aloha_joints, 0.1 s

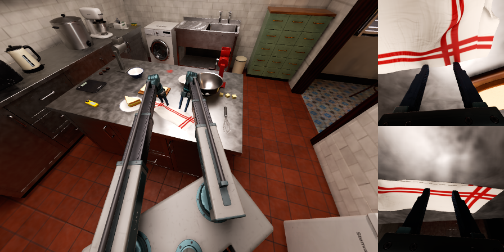R joints 23 152 159 20 -110 -134, 661 -343 36, -19 42 -89, -91 -42 -1, 44. L joints -27 218 221 8 -80 -39, 818 -259 15, 9 -20 -98, 91 42 0, 48. Torso joints 658. Camera 25 -38 703, 54 -31 -78, -49 -87 0
[-0.471, 0.218, 0.221, 0.141, -1.399, -0.677, 0.60, 0.393, 0.152, 0.159, 0.342, -1.914, -2.339, 0.54, 0.658]

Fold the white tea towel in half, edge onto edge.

[-0.483, 0.216, 0.219, 0.130, -1.406, -0.664, 0.47, 0.393, 0.152, 0.160, 0.341, -1.914, -2.338, 0.54, 0.657]
